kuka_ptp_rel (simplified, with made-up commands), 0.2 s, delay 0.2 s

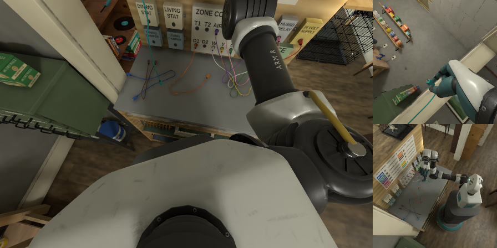R joints 85 13 101 98 -91 -10, 417 -43 1595, 22 75 -62, -14 66 74, 1, tips 15 35 125, 16 58 125, 7 45 63, -10 43 56, -22 42 51. Torso joints 442. Base. Head -17 69. Camera 49 -21 1519, 34 -11 -93, -30 -95 0

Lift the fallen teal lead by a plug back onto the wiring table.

PTP_REL {A1 -0.02, A2 0.14, A3 -0.03, A4 0.13, A5 0.05, A6 -0.05}
GRIP(0.3)
SET_base({forward 2.2, left -1.5, turn_left 0.50})
